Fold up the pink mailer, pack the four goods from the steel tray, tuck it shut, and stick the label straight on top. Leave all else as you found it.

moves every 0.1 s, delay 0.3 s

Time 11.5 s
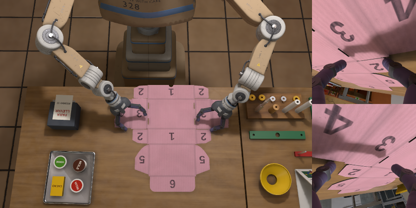C572 R478816335550579464579475556094t500444646i500555647e402734390 L556817331450579464579525444061t500540646i500462647e612741406

R473501526 L469502530t500497500
R472501527 L469502530
R470501528 L469501530t500496500
R470501527 L471501528
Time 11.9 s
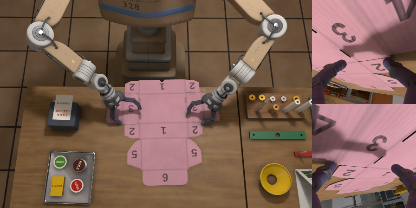C572 R471816342550578463579475555094t500444646i500555647e394733393 L547817340450579464579525445062t500540646i500462647e613742407

R471501526e473498519 L473501526t500496500
R475501524e477498518 L478501522
R478501521e482499516 L484501517
R481501517 L489501512
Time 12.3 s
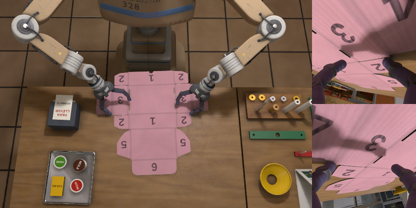C572 R457816354550578463579475556094t500444646i500555647e377732402 L533817352450579464579525445060t500539646i500462647e612744406

R487501512 L495501507
R492501507t500498500 L499499503
R496500504t500497500 L505494499t500501500
R498497501 L511489495t500501500
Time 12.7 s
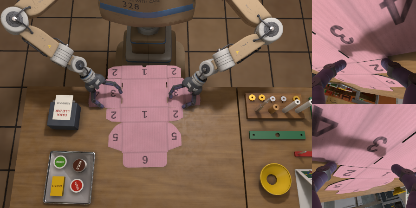C572 R449816361550578463579475556093t500445646i500555647e370731409 L527818358450579464579525444058t500537646i500462647e611745405

R499489498 L514485492t500502500
R502483497t500497499 L513486491501500501500
R510488501500496502500t500500499 L510489490502500505500
R524495505498490505500t500501500 L507492489505500510500
